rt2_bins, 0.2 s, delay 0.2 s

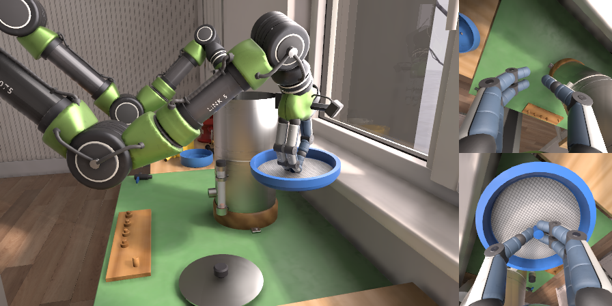R 693 -269 241, 0 0 -100, -78 -62 0, 3, tips 0 -10 144, 12 11 146, -12 10 146. L 655 211 263, 8 -3 -100, 48 -88 6, 18, tips 0 18 145, 12 -17 146, -12 -17 146. Base. Camera 450 -850 452, 18 94 -29, 98 -19 -1

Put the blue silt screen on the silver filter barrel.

0 117 141 161 131 125 130 255 128 128 128 128 128 128 128 128 128 128 128 128 128 128 128 217 128 128 128 128 128 128 128 128 128 128 128 128
